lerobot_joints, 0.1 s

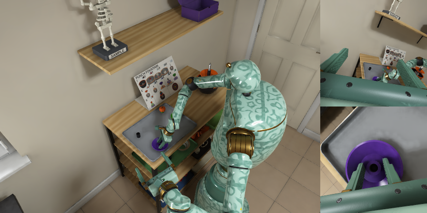R joints 75 12 -118 82 53 -50 -93, 487 -6 24, 43 23 -87, 46 -89 -1, 41. L joints -4 54 51 112 -82 83 -51, 383 422 498, 70 -71 -7, -69 -70 17, 110. Torso joints 458. Base. Camera 182 870 1289, 22 -68 -70, -96 -27 -4
{"right_j1.pos": 74.7, "right_j2.pos": 12.2, "right_j3.pos": -118.4, "right_j4.pos": 82.4, "right_j5.pos": 53.2, "right_j6.pos": -49.7, "right_j7.pos": -92.5, "right_grip.pos": 37, "left_j1.pos": -4.1, "left_j2.pos": 54.3, "left_j3.pos": 50.8, "left_j4.pos": 111.9, "left_j5.pos": -82.4, "left_j6.pos": 83.0, "left_j7.pos": -51.2, "left_grip.pos": 100, "t1.pos": 457.6, "forward.pos": 0.0, "left.pos": 0.0, "turn_left.pos": 0.0}

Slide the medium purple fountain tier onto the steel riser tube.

{"right_j1.pos": 74.6, "right_j2.pos": 12.1, "right_j3.pos": -118.4, "right_j4.pos": 82.2, "right_j5.pos": 53.3, "right_j6.pos": -49.7, "right_j7.pos": -92.6, "right_grip.pos": 30, "left_j1.pos": -4.1, "left_j2.pos": 54.3, "left_j3.pos": 50.8, "left_j4.pos": 111.8, "left_j5.pos": -82.4, "left_j6.pos": 83.0, "left_j7.pos": -51.2, "left_grip.pos": 100, "t1.pos": 457.6, "forward.pos": 0.0, "left.pos": 0.0, "turn_left.pos": 0.0}
